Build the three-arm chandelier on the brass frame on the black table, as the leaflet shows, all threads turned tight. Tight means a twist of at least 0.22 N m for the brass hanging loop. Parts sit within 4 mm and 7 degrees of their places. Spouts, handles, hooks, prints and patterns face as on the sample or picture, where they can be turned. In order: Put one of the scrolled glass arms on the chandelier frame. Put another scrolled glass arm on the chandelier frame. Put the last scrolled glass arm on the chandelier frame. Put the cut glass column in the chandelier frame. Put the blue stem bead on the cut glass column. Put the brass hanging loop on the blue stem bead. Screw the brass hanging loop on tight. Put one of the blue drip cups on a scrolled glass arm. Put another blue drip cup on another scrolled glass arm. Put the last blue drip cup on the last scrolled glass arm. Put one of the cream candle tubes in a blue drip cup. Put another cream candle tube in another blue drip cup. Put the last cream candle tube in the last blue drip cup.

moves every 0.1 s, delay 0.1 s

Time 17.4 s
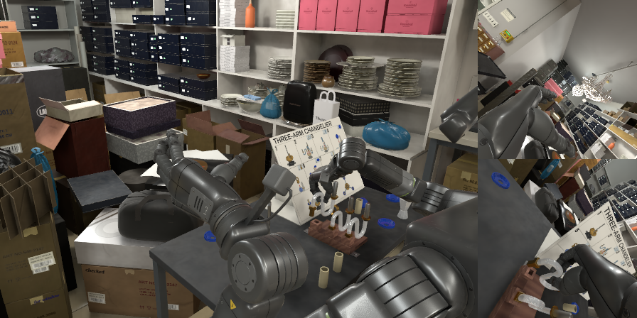C521 R564627504523596518439499579003t515538624i524558625m506555626r490542557l478541551e634615485 L486544385507484599596527498096t515512623i521394624m504394625r487393622l472396602e489635345

R466480455503517498500e459421503
R468484457503518498500e457417492
R469488457502517499500e454429479
R470494459502516499500e452449470
R473502462502514499500e455468467
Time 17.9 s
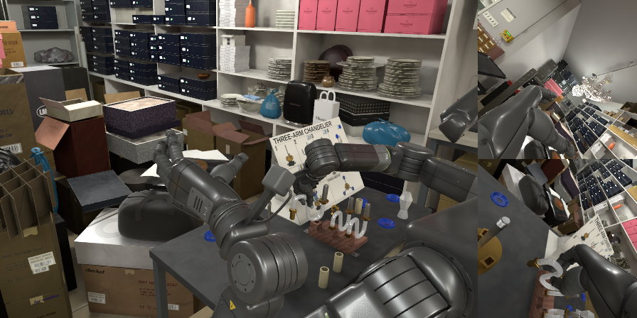C521 R547619480531594515465496594003t515538624i524558625m506555626r490542556l478542551e611579479 L486544384507484598596527498096t515512623i521394624m504394625r487393622l472396602e490635345

R481509474501509500500e469483475
R490511486e484491486
R498508495499501500500e493493493
Re497494496
hold
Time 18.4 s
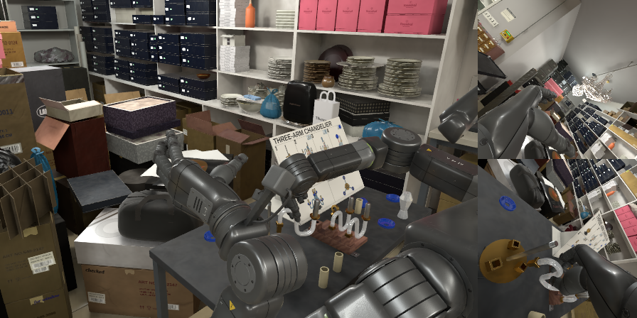C521 R539624471534593512476496597003t515538624i524558625m506555626r490542556l478542551e603573471 L486544385507484599596527498096t515512623i521394624m504394625r487393622l472396602e489635345

hold
R500499499
hold
hold
hold
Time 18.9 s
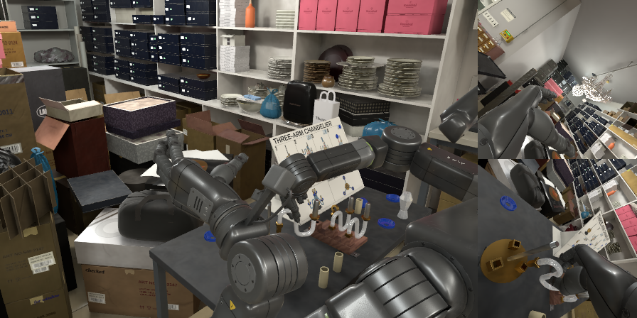C521 R539624471533593512476496597003t515538624i524558625m506555626r490542556l478542551e602573471 L486544385507484599596527498096t515512623i521394624m504394625r487393622l472396602e489635345

R501500499501498499500
R501503499501496498500
R501504498501496497500
R501502499501497498500
R501500499501498499500
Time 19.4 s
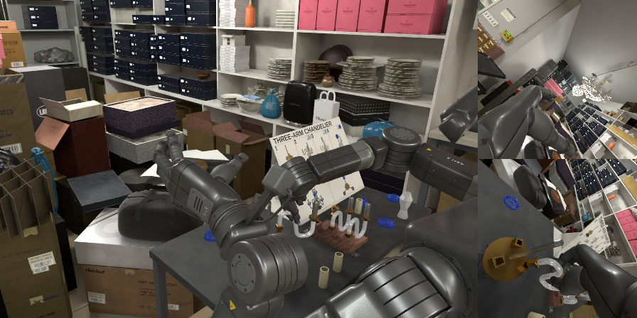C521 R539626470536592515472496596003t515538624i524558625m506555626r490542556l478542551e602574471 L486544385507484599596527498096t515512623i521394624m504394625r487393622l472396602e489635345

hold
hold
hold
Rt501515495m500491495r500501499
hold
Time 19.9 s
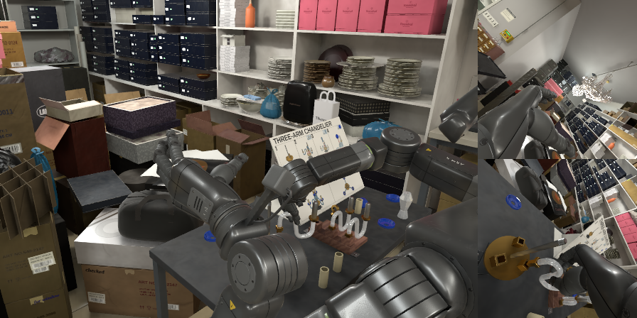C521 R539626470536592516470495595003t515538624i524558625m506555626r490542556l478542551e602574471 L486544385507484599596527498096t515512623i521394624m504394625r487393622l472396602e489635345

hold
R501498499
R501499498
hold
R502500499
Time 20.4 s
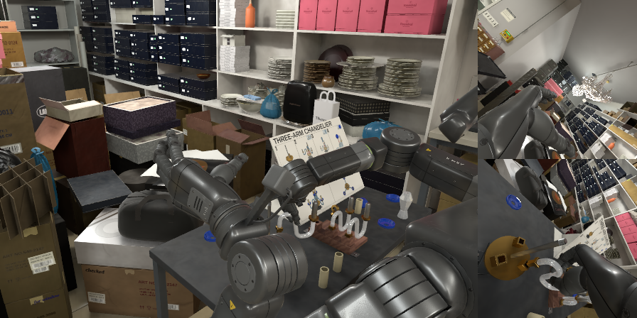C521 R539626470536592516470495595003t516538624i524558625m506555626r490543556l478542551e602574471 L486544385507484599596527498096t515512623i521394624m504394625r487393622l472396602e489635345

R502502500
R502504500
R501504500
R501503500
hold
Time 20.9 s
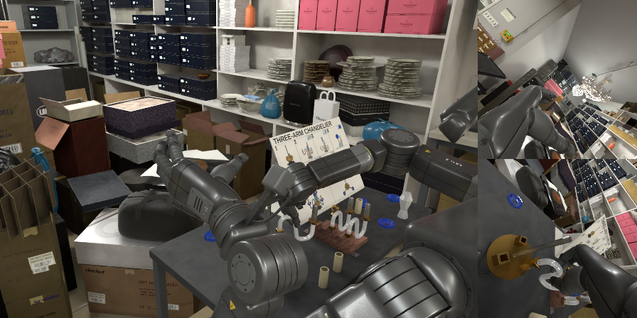C521 R539628470536592516470495595003t516538625i524558625m506555626r490543556l478542551e602575471 L486544385507484599596527498096t515512623i521394624m504394625r487393622l472396602e489635345

hold
hold
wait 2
R501503500500501499500
R501507500499501499500
R501508499
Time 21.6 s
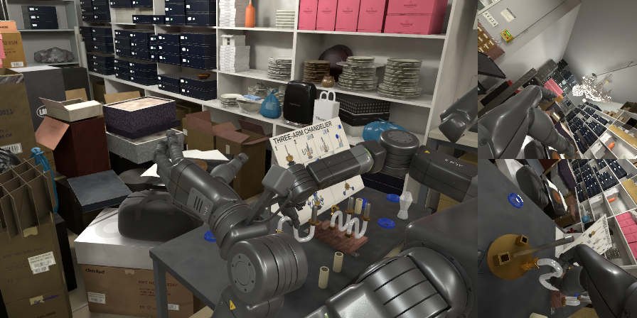C521 R539630470537592515471496596003t516538625i524558625m506555626r490543556l478542551e601577471 L486544384507484599596527498096t515512623i521394624m504394625r487393622l472396602e489635345

R501505500500501500500
Re498499498
hold
hold
hold
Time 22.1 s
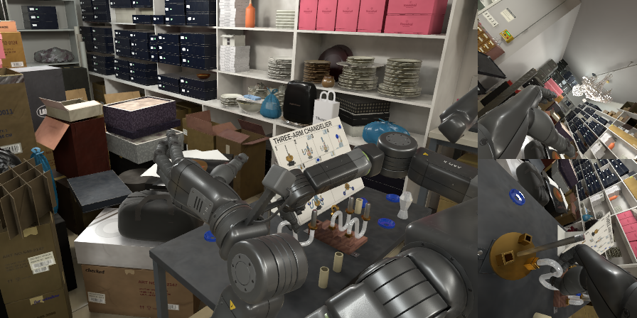C521 R539632470537592514472496596003t516538625i524558625m506555626r490543556l478542551e601577471 L486544385507484599596527498096t515512623i521394624m504394625r487393622l472396602e489635345

R502500500t500508498i499496499m500495498
Rt499500500i500499500m500499500
R501500499t500499500i500501500m500501500
Rt500499500i500502500m500502500
Rt500498499i500503499m500502499
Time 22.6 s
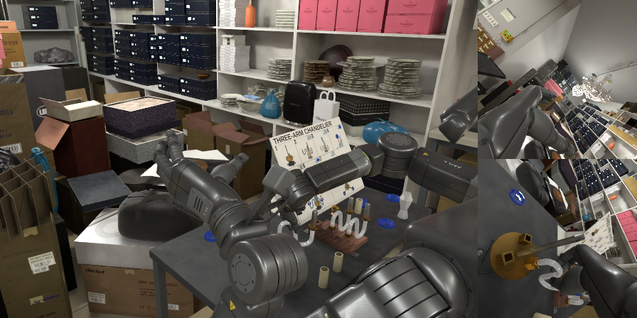C521 R539633470537592515472496596006t515536625i524558625m506556626r490543556l478542551e601577471 L486544384507484598596527498096t515512623i521394624m504394625r487393622l472396602e489635345

Rt500498500i500503500m500503500
R501499500t500492500i500509500m500510499r500499504l500499503
Rm500512499r500499503
Ri500504500m500507499r500498507l501498506
Ri500499500m500501500r500499504l500499503
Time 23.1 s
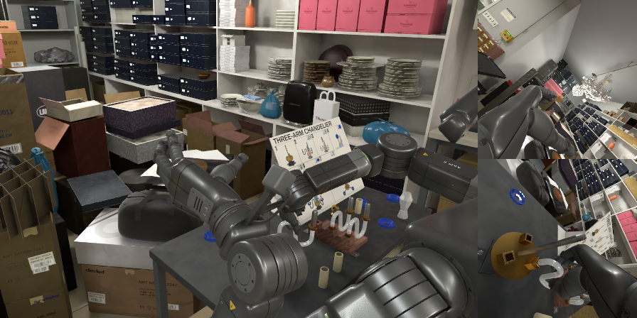C521 R539633470537592514472496596024t515529625i524568625m506567625r490542559l478541554e601577471 L486544384507484599596526498096t515512623i521394624m504394625r487393622l472396602e489635345

R501497500l500500503
R498490498r500500502l500500502
R495481497m500499500r500499503
R497470499500499500500r500500502
R504462503r500500502l501500501e506479499
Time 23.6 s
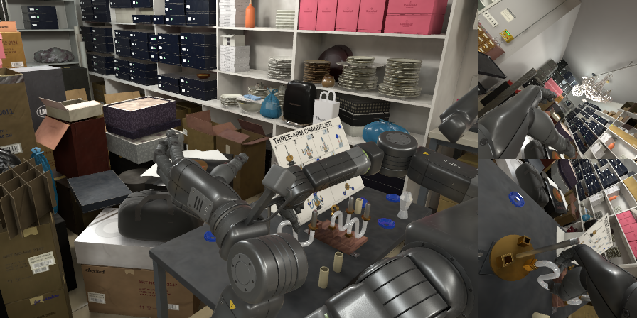C521 R537628470537592514472496596023t515528625i524566625m506566625r490540565l478540558e600574469 L486544385507484599596527498096t515512623i521394624m504394625r487393622l472396602e489635345

R515458510499496501500e519474508
R524462517499492502500t500498499i500502500m500502500e533469515
R534481525498489503500l500499501e548471521
R541500529498487503500t500498500e557484527
R545513531497486503500e560502529
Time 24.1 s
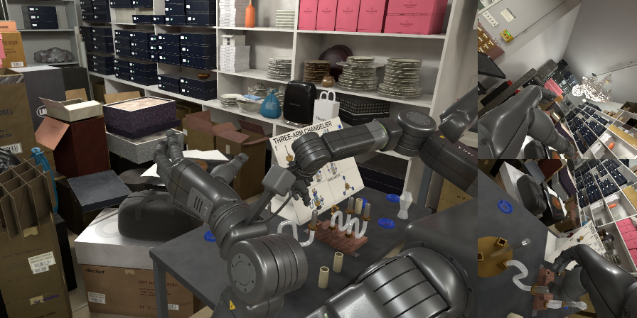C521 R548612478532593517460497591026t515526624i524567625m506568625r490540566l479539559e620561479 L486544384507484598596527498096t515512623i521394624m504394625r487393622l472396602e490635345

R544516530497486503500e563510526
R543517530497485502500
R542516530497485502500
R539518528497487502500e560524511
R535520524498490502500
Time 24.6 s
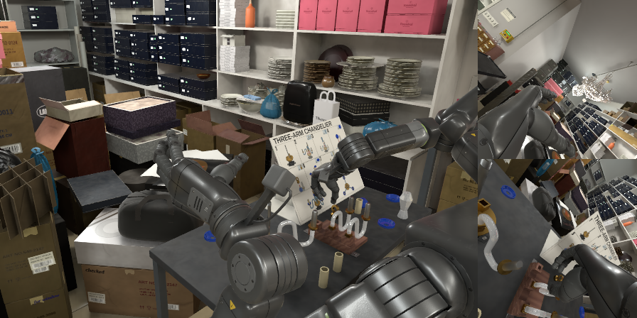C521 R570621495523595520437499578027t515526624i524568625m506568625r490540566l478539560e654570489 L486544385507484598596527498096t515512623i521394624m504394625r487393622l472396602e489635345

R524518516499494501500
R514515509499497500500
R506508504
hold
hold
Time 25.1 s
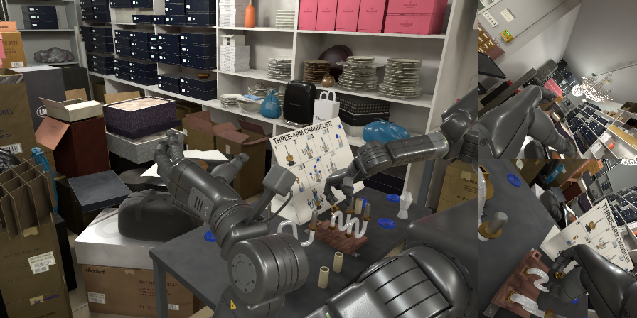C521 R578629501520596519431500572027t515526624i524568625m506568625r490540566l478539560e664575490 L486544384507484598596526498096t515512623i521394624m504394625r487393622l472396602e490635345

hold
R501499500
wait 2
R503506501
R505514503
R506519504
R506520505
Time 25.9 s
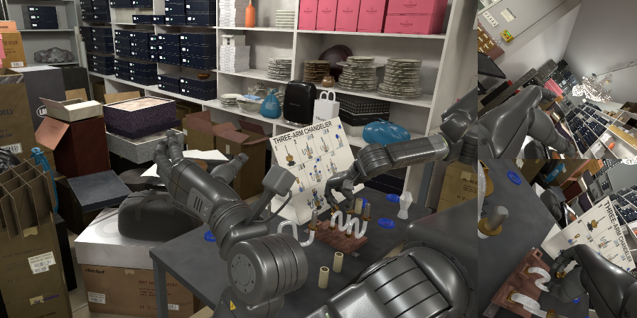C521 R579633502521596519431500572027t515526624i524568625m506568625r490540566l478539560e665578490 L486544384507484599596527498096t515512623i521394624m504394625r487393622l472396602e490635345

R506518504
R505515503t500504500i500498500m500498500
R504511502t500506500i500496500m500496500
R502507501i500496500m500496500
R502503501t500505500i500496500m500495500
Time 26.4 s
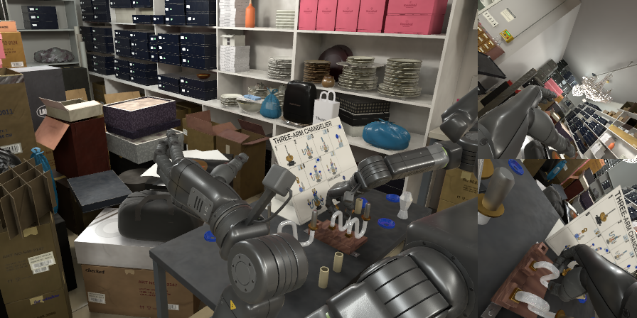C521 R581641504521596519431500572021t515530625i524565625m506565625r490540566l478539560e666582491 L486544384507484599596527498096t515512623i521394624m504394625r487393622l472396602e490635345

R501501501t500504500i500496500m500495500
Rt500504500i500496500m500495500
Rt500505500i500495500m500495500
R501499499t500505500i500495500m500495500
Rt500505500i500495500m500495500
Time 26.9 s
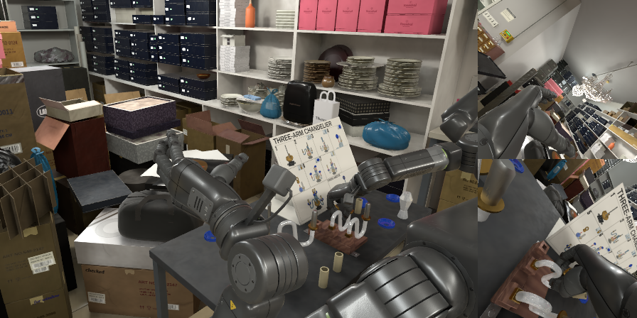C521 R581642504521596519431500572008t515536625i524559625m506558625r490540566l478539560e666583491 L486544384507484599596527498096t515512623i521394624m504394625r487393622l472396602e490635345

Rt500500499i499500500m500495500
Rt501507498i499497499m500498499
Rt501514495i499495498m500497497r500500497l501501498
hold
Rt501512496i499494498m500496498r500500497l501501497
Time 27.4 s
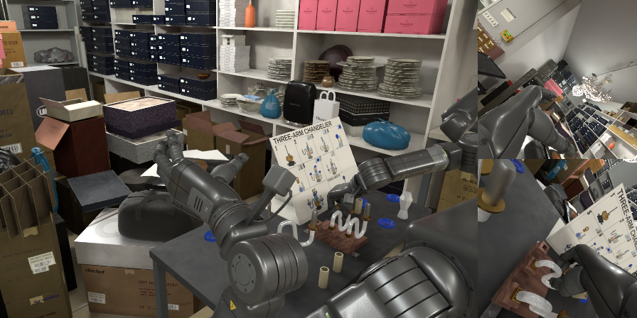C521 R581642504521596519431500572004t515538624i524558626m506556625r490540564l479539559e666583491 L486544385507484599596527498096t515512623i521394624m504394625r487393622l472396602e490635345

Rr500500497
Rm499495498r500500497l500500498
Rr500500497l500500498
R501498500t502512496i498493497r500500497l500500498
R501492500m500495497l500501498e499492499
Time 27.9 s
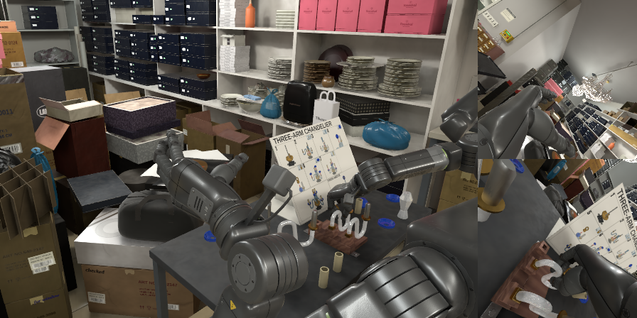C521 R581642504520596519431500572004t515538624i524558626m506556625r490540560l479540555e666583491 L486544384507484599596527498096t515512623i521394624m504394625r487393622l472396602e490635345

R501485500r500501497l500501498
R500480499t502514495i499492497m500494497l500501498
R501478499500499500500t502515494l500501498
R499471499501494500500r500501499
R497465498501488500500i498492497
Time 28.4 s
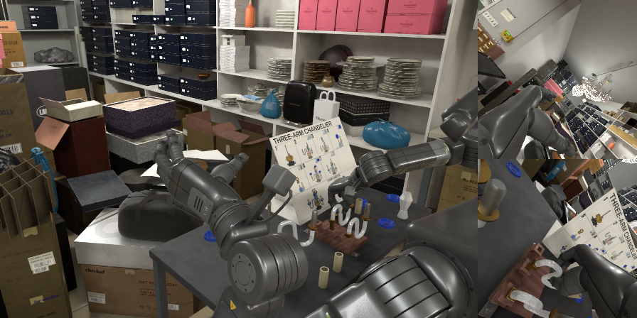C521 R581634504520596520430500571003t515539624i525558625m506556625r490541557l478542552e667577490 L486544385507484599596527498096t515512623i521394624m504394625r487393622l472396602e490635345

R493460496501484500500t502514495m499493497r500502499
R490458495501482500500
R485461494501480500500e499482496
R482466493502480500500
R478474492502481500500
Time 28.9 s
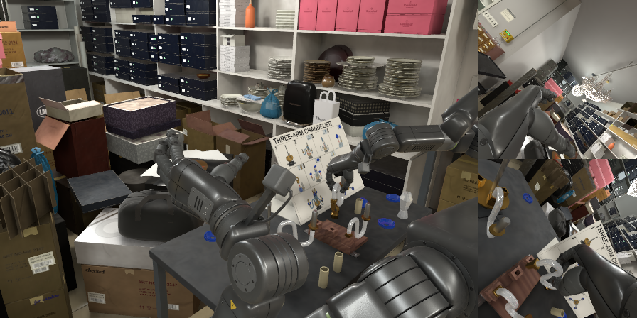C521 R575615502513595527411499546003t515539624i525558625m506555625r490543556l478542551e669569488 L486544385507484598596527498096t515512623i521394624m504394625r487393622l472396602e490635345

R474481491501481500500
R469491489501480500500
R465497488501480501500
R462503487501480501500
R461505486501481501500e471506503
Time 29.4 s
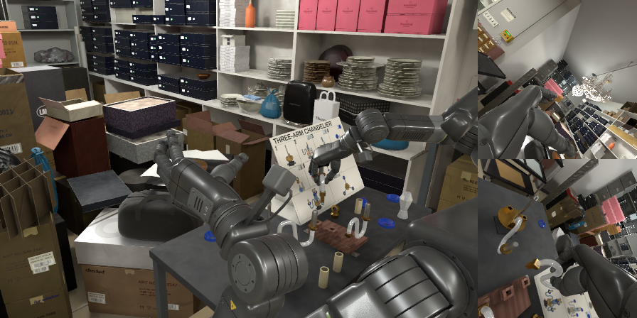C521 R559609497502595532401498512003t515539624i525558625m505555625r490543556l478542551e657570489 L486544385507484599596527498096t515512623i521394624m504394625r487393622l472396602e490635345

R460506486501481501500e470507502
R460506486501480501500e467507500
R460505487502480502500i497491497r499500500
R461506487502480502500
R461507487501481502500
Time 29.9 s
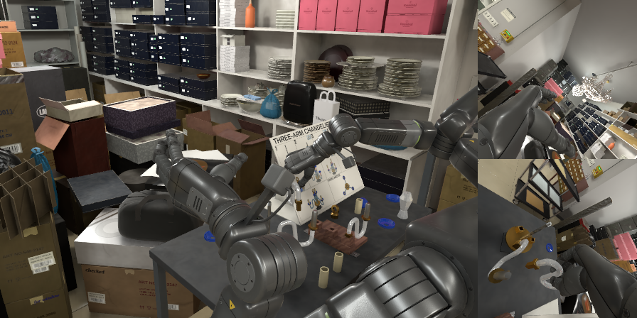C521 R534613489488594532404497473003t515539624i524558625m505555625r490543556l478542551e640575489 L486544384507484599596527498096t515512623i521394624m504394625r487393622l472396602e490635345

R461506487501481502500
R462508487501480501500
R463510487501480501500
R467513489501481502500
R473515491501483502500
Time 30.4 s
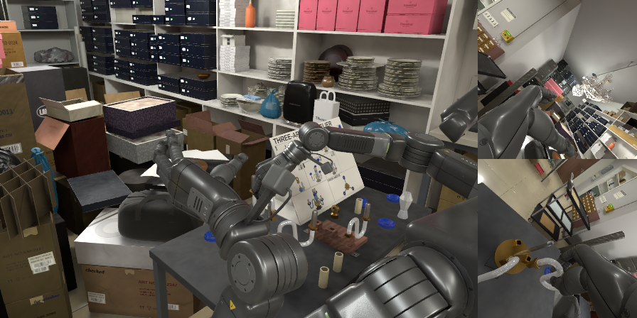C521 R515618483477593527417496444003t515539624i523558626m505555625r490543556l478542551e619584484 L486544385507484599596526498096t515512623i521394624m504394625r487393622l472396602e490635345

R482515494501487502500e477513490
R490511496501492501500
R496505499
R500500499500499501500
Rt501514495i498490496m500495497
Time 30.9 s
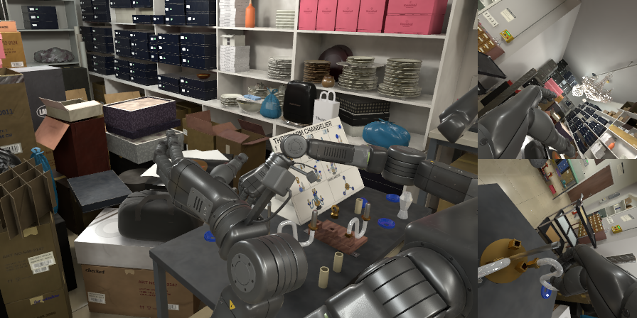C521 R507624480472593524428496431003t515539624i523558626m505555625r490543556l478542551e613589481 L486544385507484599596527498096t515512623i521394624m504394625r487393622l472396602e489635345

hold
hold
R502501501499498501500
R502503502498497501500
R503503502497497501500
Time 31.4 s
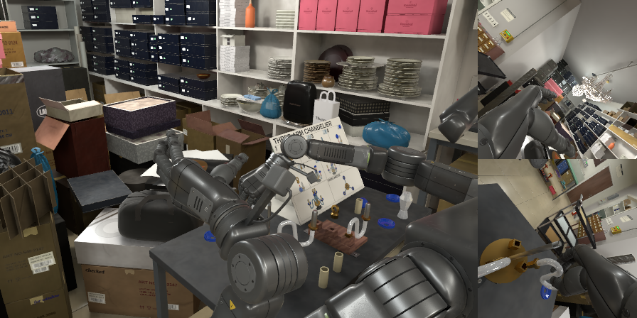C521 R507625481470593522429494430003t515538624i523558625m505555624r490543556l478542551e613590481 L486544384507484598596527498096t515512623i521394624m504394625r487393622l472396602e489635345

R503501500498498501500
R502500500499499501500
hold
hold
hold
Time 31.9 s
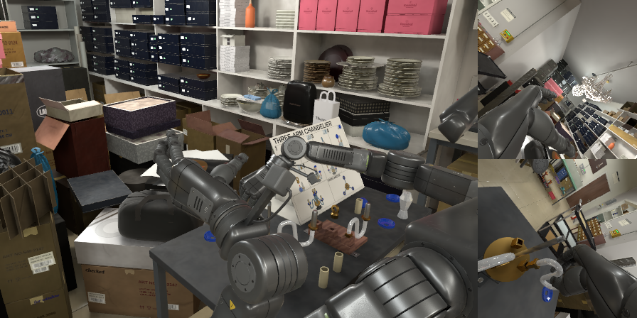C521 R507626481469593519431491428003t515538624i523558625m505555624r490543556l478542551e613592481 L486544385507484599596527498096t515512623i521394624m504394625r487393622l472396602e489635345

hold
hold
R502498498
hold
R501500499
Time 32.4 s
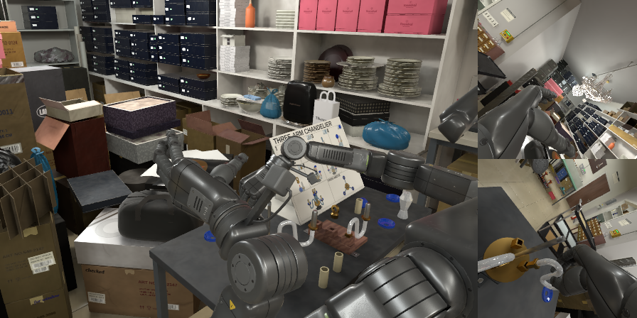C521 R507626480469593519431491428003t515538624i523558625m505555624r490543556l478542551e613592481 L486544385507484599596527498096t515512623i521394624m504394625r487393622l472396602e489635345

R501502500
R501503500t500513496
R502503500
R502503499
R502502499
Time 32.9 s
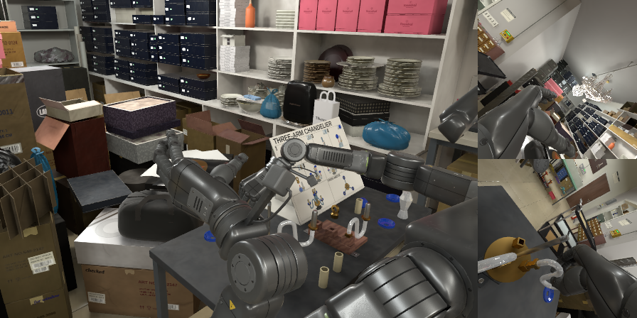C521 R507628481469593519431491428003t514538624i523558625m505555624r490543556l478542551e613593481 L486544385507484599596527498096t515512623i521394624m504394625r487393622l472396602e489635345

hold
hold
hold
hold
R501502500501501499500
R502506500501503499500
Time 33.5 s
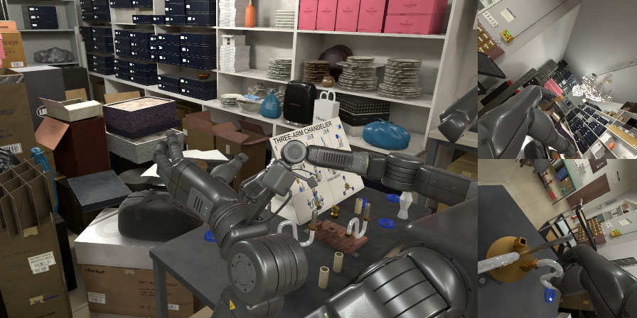C521 R507630481469593519430492429003t514538624i523558625m505555624r490543556l478542551e613594481 L486544385507484599596527498096t515512623i521394624m504394625r487393622l472396602e489635345

R502508499
R502506499
R501502500501500500500
hold
hold
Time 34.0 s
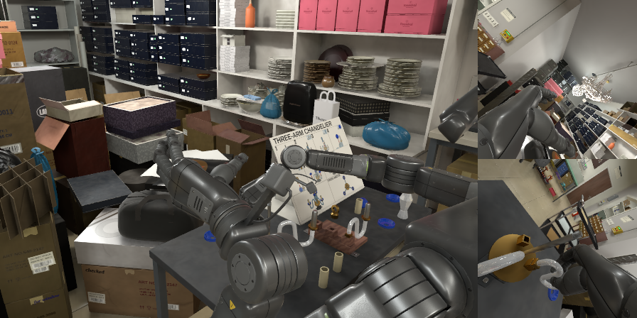C521 R507633481471593521429494430003t514538624i523558625m505555624r490543556l478542551e613595481 L486544385507484599596527498096t515512623i521394624m504394625r487393622l472396602e489635345

R501499499t501511497i499492498m500497499
Rt500504499i500497499m500499499
Rt500499500i500501500m500501500
Rt500499500
Rt500498500i499502500m500502500
Rt500498500i499502500m500503500
Rt500493500i500506500m500506500r500499501l500499501
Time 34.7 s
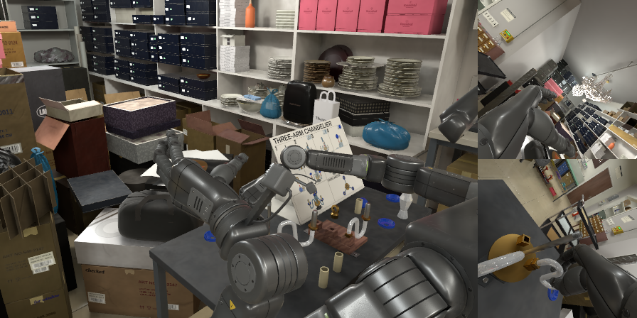C521 R507633481471593521429494430008t514536625i523560625m505557625r490543556l478542551e613595481 L486544385507484599596527498096t515512623i521394624m504394625r487393622l472396602e489635345

Rt500492500i500509500m500510500r500499502l500500503
R502499500i501506500r500498506l501498505
Rt501497500i500501500m501504501r500499504l501499503
Rr501497504l501498504
Rr500498503
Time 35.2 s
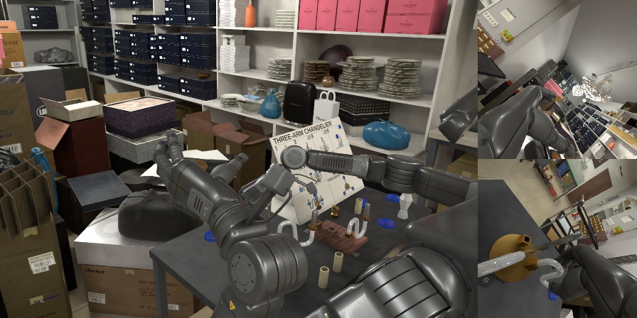C521 R508633481471593521429493430024t515528625i524567625m506567625r490541561l478540556e613595481 L486544385507484599596527498096t515512623i521394624m504394625r487393622l472396602e489635345

Rr500499503l501499503
Li501500500r500508501l500501501
Rr500501501 Li502500500m501500500r500538496l502520507
Rr500501501 Lm502500500r502563471l505552498
Rr500501501 Li502500500r502553450l507562471
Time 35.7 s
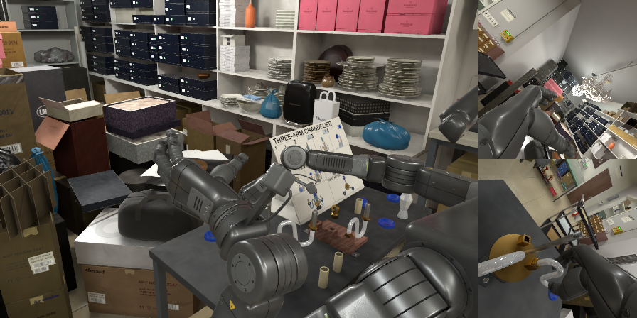C521 R508633481471593521429493430023t515528625i523566625m506566626r490539565l479539559e613595481 L486544385507484599596527498096t515512623i523395624m505394625r487420621l473409608e489635345

Rr500501501 Lr502525452l505540452
Lr501504474l502513464
Ll500500483
Lr500500498
R503494498 L503498501500502501500t500495501i500508501m500506500r500500498l500499497
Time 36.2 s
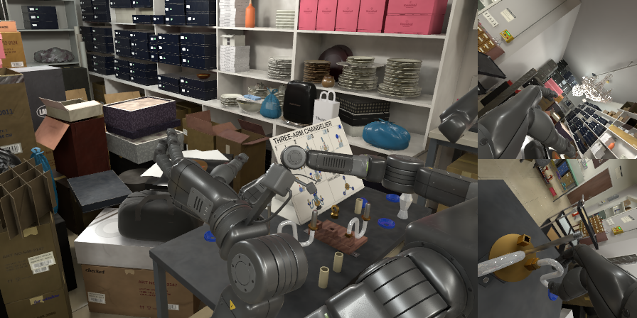C521 R508633481471593521429493430023t515528625i523566625m506566626r490540566l479539559e613595481 L486544385507484599596527498096t515512623i524395624m506394625r490460568l478462562e489635345

R505486496 L506498505501506503500t500489501i500514501m500511500
R507476497498503499500 L510499510501511505500t500489501i500514500m500512500
R509469499496507497500e504477502 L514501514501515506500t500487500i500511500m500512500
R511465501495511495500 L516503517502517507500t500488500i500512500m500512500
R515462503494513494500 L517505519502517508500t500488500i500513500m500512500
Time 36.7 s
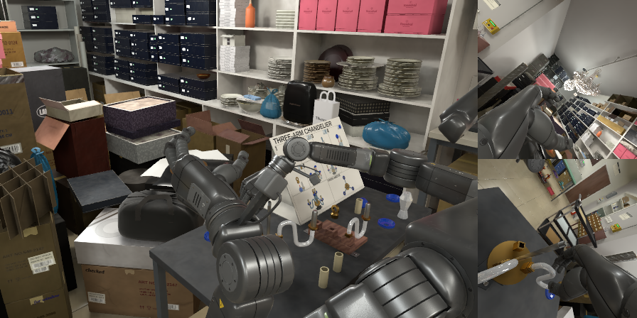C521 R510623480475595520424493435023t515528625i523566625m506566626r490540566l479539559e616586482 L491545389525484596592533482071t515497624i524413625m506409625r490460566l478461560e492639351

R519462505492515494500 L518507520502518509500t500487500i500512500m501512500
R523464507491516494500 L519507521502518509500t500489500i500512500m501512500
R527468508491516494500 L519507521502518509500t500490500i500505500m500512500
R531471509491515495500e523479506 L520508521502518509500t500491500i500505500m500505500
R536476511491515496500 L520509521502517509500t500497500m500505500
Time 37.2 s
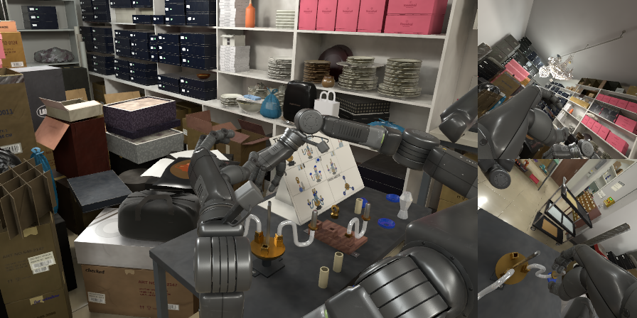C521 R522605483490599510409495460023t515528625i523566625m506566626r490540566l479539559e625575485 L501549400557487582575548455036t515480624i524429625m506428625r490460566l478461560e498646362

R540480512491515496500 L520509522502517509500t500497500
R544483514490516496500 L520509522502517510500t500498499i500502499m500503499e511505525
R546485515490516497500 L520509522503517510500t501490498i499506499m500505498r500499498l501500498
R548487515490515498500 L521509523503517510500t500499500i500501500m500501500r500499500l501500500
R549487515490515498500e544496503 L521509523502517510500t500495499i500502500m500503500r500500499l501500499
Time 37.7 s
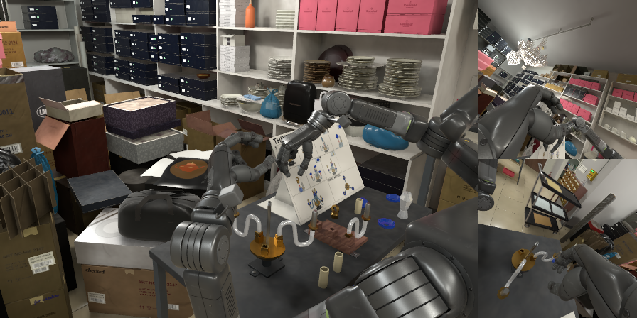C521 R544596490497600495401496488023t515528625i523566625m506566626r490540566l479539559e646571489 L512555411580496559549561438022t516471623i523435625m507434624r490459565l479461559e504649375

R548487515490515498500e544496500 L521509523502517510500t499503501i500497501m500498501r500500501l500500501
R548486515490515499500e542500499 L522510523503517510500
R549488515489515500500e544504497 L522510524504517510500r500500501
R549487516489515501500e544502494 L522509524504516510500i500499500
R549486515490515501500 L522509523504516510500t500501500
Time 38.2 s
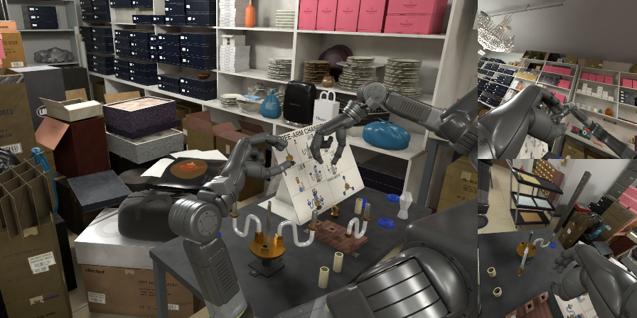C521 R569590498494597477401498516023t515528625i523566625m506566626r490540566l479539559e669571488 L523561423594510532516571431026t515474624i523432626m507432625r490460566l479461560e508647387

R549487514490515501500 L522510522504516511500
R549487515490516502500 L522510523505516511500
R549487515490516503500 L523510523505516511500e504489518
R546488514491514503500 L523510524505515511500e500488514
R542488511492513503500 L523509523506515511500e496485511
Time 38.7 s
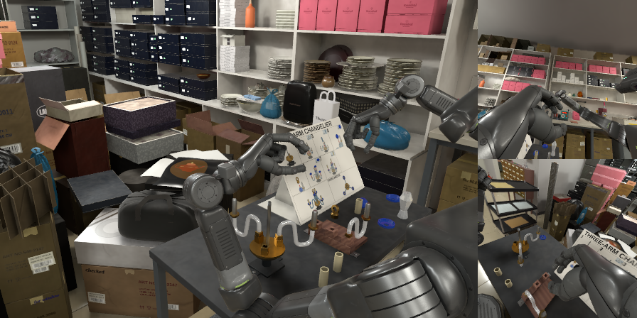C521 R594583506481591463410499544023t515528625i523566625m506566626r490540566l479539559e690574482 L535567435596527504481576438027t515474624i523432626m507432625r490460566l479461560e510642398

R534489509493511503500 L523510523507515510500e496484514
R523491506495508502500 L523510523507515511500e495482515
R512494503497505501500 L523510523507515511500e494478515
R504496500 L523510523507514511500e495475516
L523510523508514511500e499475519
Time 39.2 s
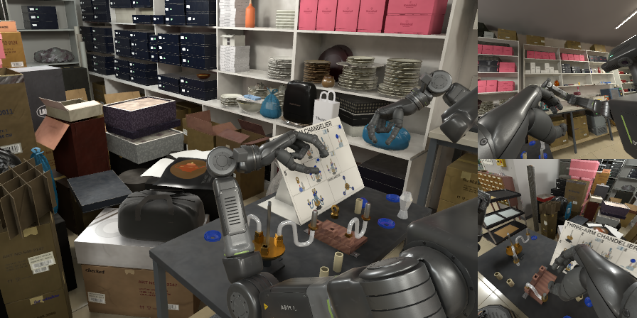C521 R607579510471586458418500557023t515528625i523566625m506566626r490540566l479539559e697576478 L547574447587547482451576457027t515474624i523432626m507432625r490460566l479461560e508631405

L524510523508514511500e500472520
L525510523509514511500e501468520
L525510523510513510500e502466519
L526511523510513510500e506465521
L525511522510513510500e510463521
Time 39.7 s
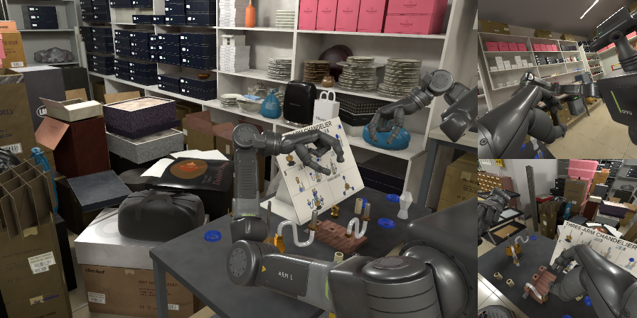C521 R607579510472586458418500557023t515528625i523566625m506566626r490540566l479539559e697576478 L559581460570566471429568484027t515474624i523432626m507432625r490460566l479461560e509615416

L525512522511513510500e513462521
L524513521512513510500e516462520
L523515519512512510500e520464519
L522515519513512510500e524466517
L521517517514512509500e527470516
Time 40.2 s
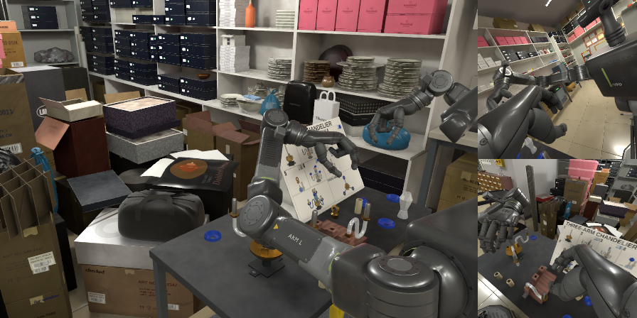C521 R607579510472586458418500557023t515528625i523566625m506566626r490540566l479539559e697576478 L571589472549582471417554515027t515474624i523432626m507432625r490460566l479461560e519595427

L521520516514512509500e528473514
L518518514513510508500e525476510
L514516511511508506500e521482508
L509511507508506504500e515487505
L505507503505504502500e509492503
